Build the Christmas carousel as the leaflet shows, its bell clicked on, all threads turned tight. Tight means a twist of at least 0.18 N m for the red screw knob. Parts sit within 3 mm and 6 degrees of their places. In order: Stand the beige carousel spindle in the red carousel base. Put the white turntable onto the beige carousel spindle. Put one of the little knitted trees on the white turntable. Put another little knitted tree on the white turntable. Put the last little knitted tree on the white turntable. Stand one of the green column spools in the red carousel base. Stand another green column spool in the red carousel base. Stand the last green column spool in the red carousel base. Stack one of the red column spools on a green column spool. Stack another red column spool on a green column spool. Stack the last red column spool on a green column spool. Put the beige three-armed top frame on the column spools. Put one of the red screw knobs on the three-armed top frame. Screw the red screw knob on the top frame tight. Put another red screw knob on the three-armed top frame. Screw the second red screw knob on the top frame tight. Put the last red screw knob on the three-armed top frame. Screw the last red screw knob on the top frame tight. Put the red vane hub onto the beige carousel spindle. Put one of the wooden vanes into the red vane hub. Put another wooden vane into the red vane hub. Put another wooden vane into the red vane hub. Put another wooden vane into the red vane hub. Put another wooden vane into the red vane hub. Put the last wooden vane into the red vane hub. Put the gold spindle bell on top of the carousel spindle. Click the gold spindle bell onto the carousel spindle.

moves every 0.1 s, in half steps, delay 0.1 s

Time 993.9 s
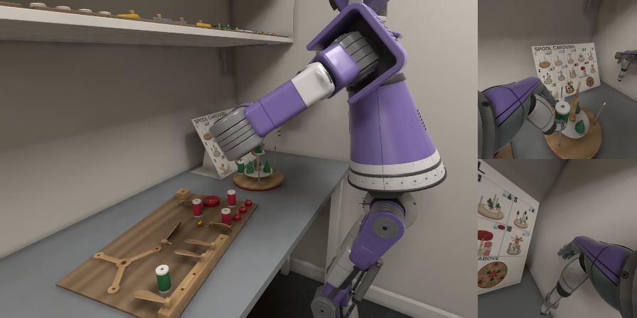C519 R544580606495591542488458590096t515488623i521606624m504606625r487607622e599492575 L513576508535583544575504434012t515473624i516436626m506455563r490457555e496535397

L498508500
L500508500
L502510500
L500510500
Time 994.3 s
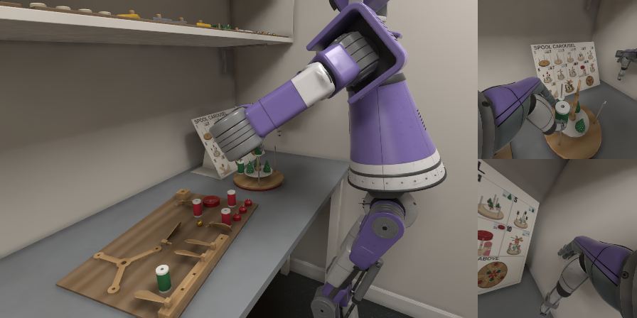C519 R544580606495591542488458590096t515488623i521606624m504606625r487607622e599492575 L513578508536582544574503433012t515473624i516436626m506455563r490457555e496536397

L500508500
L500506500
L500504500
hold
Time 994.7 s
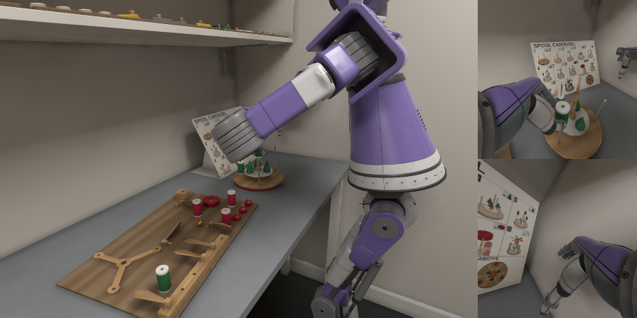C519 R544580606495591542488458590096t515488623i521606624m504606625r487607622e599492575 L513580508536582544574503433012t515473624i516436626m506455563r490457555e497537397

hold
L500514500500498498500
L500528500
L500546500502498498500
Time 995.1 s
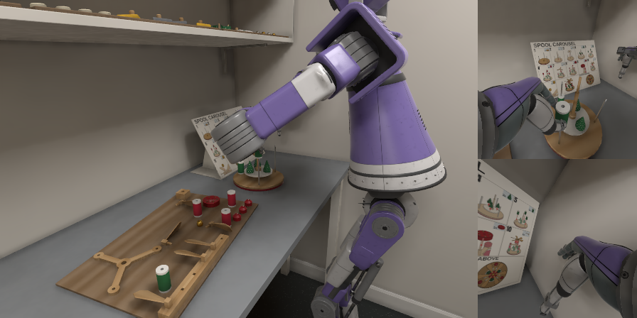C519 R544580606495591542488458590096t515488623i521606624m504606625r487607622e599492575 L513582508536582544575503434012t515473624i516436626m506455563r490457555e498538397

L498558500
L500568500
L500568502e514524507
L500570502
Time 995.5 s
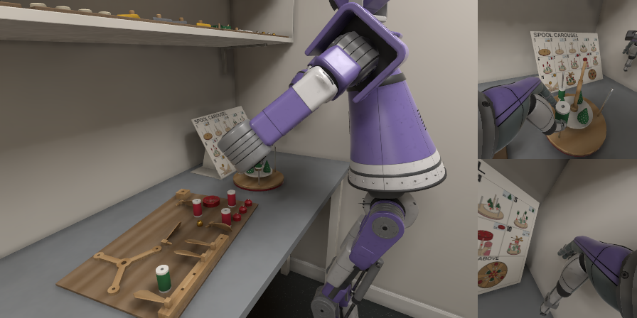C519 R544580606495591542488458590096t515488623i521606624m504606625r487607622e599492575 L513595508537581545575503434012t515473624i516437626m506455563r490457555e502544397

L500568500
L500558500
L500544502
L500524500
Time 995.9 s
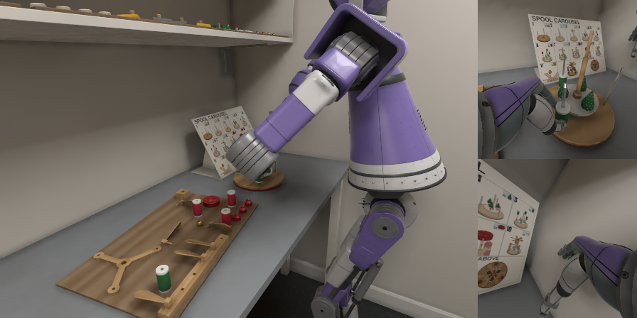C519 R544580606495591542488458590096t515488623i521606624m504606625r487607622e599492575 L513609508537581545575503434012t515473624i516437626m506456563r490457555e506550399

L500508500
hold
hold
L500500500
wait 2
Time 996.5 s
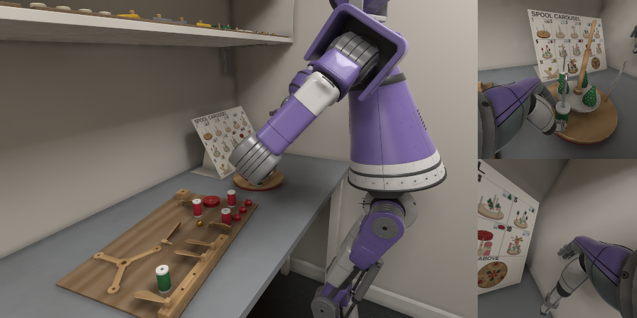C519 R544580606495591542488458590096t515488623i521606624m504606625r487607622e599492575 L513610508536581545575503434012t516473624i516437626m506456563r490457555e506550399

hold
L500500500
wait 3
Lt502485496i502514495
Lt501493498i501507498
Lt500501500i500499500
hold
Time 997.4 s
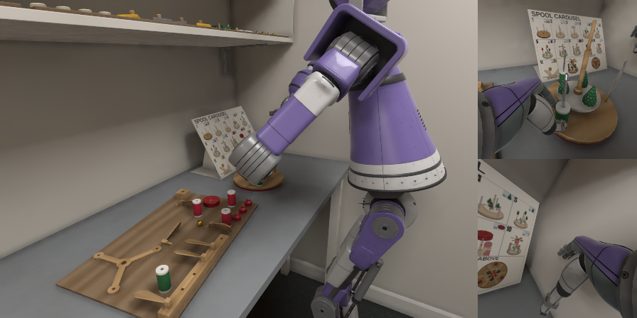C519 R544580606495591542488458590096t515488623i521606624m504606625r487607622e599492575 L512610508536581545575503434014t516474624i515436626m506455563r490457555e506550398

Lt500501500i500499500
Lt500502500i500498500
Lt500503500i500497500
Lt500507500i500491500m500501505r500502504
Lt500505500i500493500m500501507r500501505
Lt500502500m500501507r500501505
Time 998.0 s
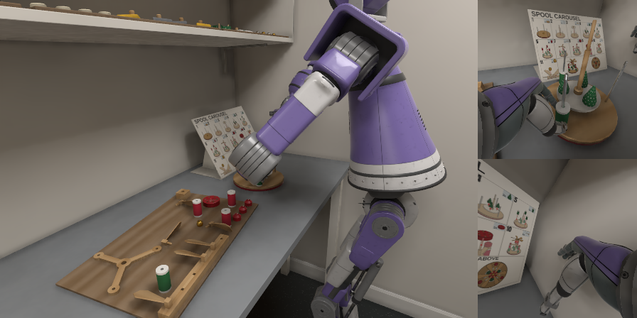C519 R544580606495591542488458590096t515488623i521606624m504606625r487607622e599492575 L512610508536581545575503434022t516480624i515429626m506456566r490458557e506550398

Lm500500506r500501506
L494494492
L481486479m500500503r500501504
L481486479t499500500r500501502
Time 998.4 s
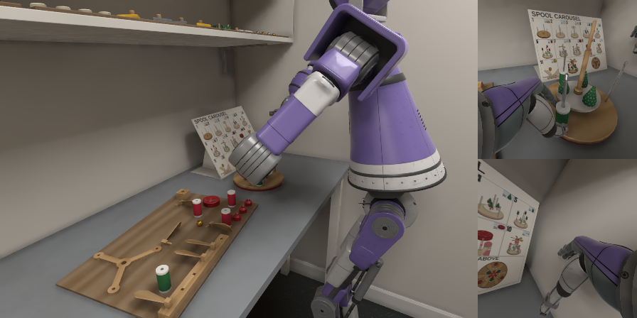C519 R544580606495591542488458590096t515488623i521606624m504606625r487607622e599492575 L511609507536582545575503434024t516480624i515426626m506457573r490459564e505548396

L491494491
hold
hold
hold
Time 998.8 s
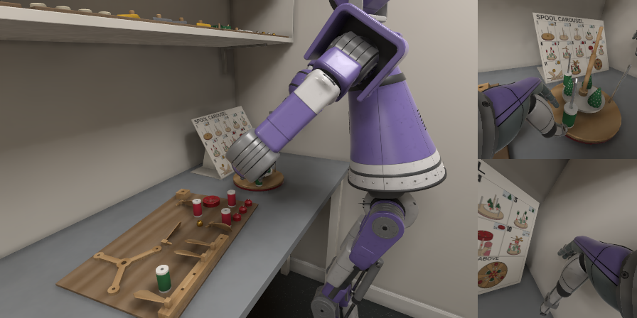C519 R544580606495591542488458590096t515488623i521606624m504606625r487607622e599492575 L510608505536581545575503434024t515481624i515426626m506457574r490460566e505547395

Le479478511
Le463462520
Le463458524
Le466458526
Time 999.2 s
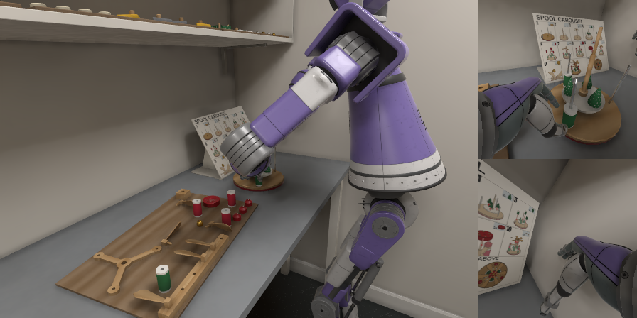C519 R544580606495591542488458590096t515488623i521606624m504606625r487607622e599492575 L509608505536581545575503434024t515481624i515426626m506457574r490460566e499541399

L500500500e468458530
Le470458532
Le472458534
L500500500e474456540
